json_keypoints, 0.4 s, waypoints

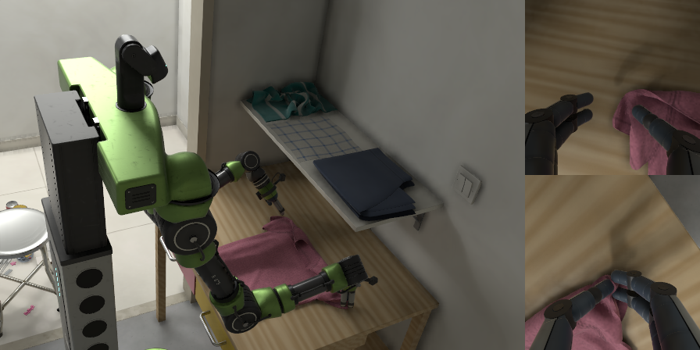R 649 -206 775, 14 1 -99, -57 -82 -9, 0, tips 0 -6 142, 12 7 145, -12 6 144. L 640 261 805, 50 10 -86, 8 -99 -7, 49, tips 0 34 145, 12 -32 146, -12 -33 146. Base. Camera -272 -1109 2104, 42 70 -58, 89 -45 10
{"right": {"points": [631.7, -206.8, 893.5, 654.4, -197.9, 775.6, 643.1, -214.3, 773.8], "thumb": [0.0, -6.4, 142.4], "index": [11.5, 6.8, 144.7], "middle": [-11.5, 5.9, 144.3]}, "left": {"points": [580.4, 249.1, 908.6, 643.3, 226.9, 803.0, 637.5, 295.5, 807.7], "thumb": [0.0, 33.7, 145.4], "index": [11.5, -32.3, 146.5], "middle": [-11.5, -32.5, 146.5]}, "base": [0.0, 0.0, 0.000]}

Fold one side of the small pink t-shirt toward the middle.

{"right": {"points": [631.9, -206.8, 893.4, 654.6, -197.9, 775.5, 643.3, -214.3, 773.7], "thumb": [0.0, 10.2, 133.5], "index": [11.5, -6.9, 138.4], "middle": [-11.5, -6.2, 137.9]}, "left": {"points": [575.5, 237.8, 910.6, 638.4, 213.0, 804.9, 632.3, 286.2, 809.7], "thumb": [0.0, 36.9, 145.4], "index": [11.5, -35.7, 146.5], "middle": [-11.5, -35.8, 146.4]}, "base": [0.2, 0.1, 0.000]}
